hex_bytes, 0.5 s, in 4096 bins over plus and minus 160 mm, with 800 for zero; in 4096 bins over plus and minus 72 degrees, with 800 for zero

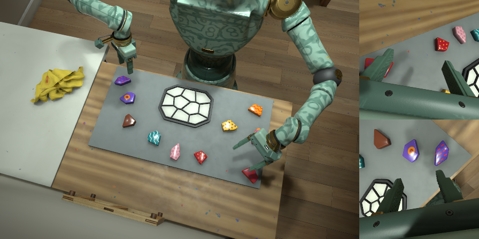R -244 911 542, -10 96 -27, -60 16 79, 58. L 208 951 176, -64 72 -28, -58 -21 79, 86. Base. Camera 1097, -3 95 32, 100 3 0

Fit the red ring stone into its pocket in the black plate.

817A90C286E585A9107916244978F097C6F57EB37D800800800
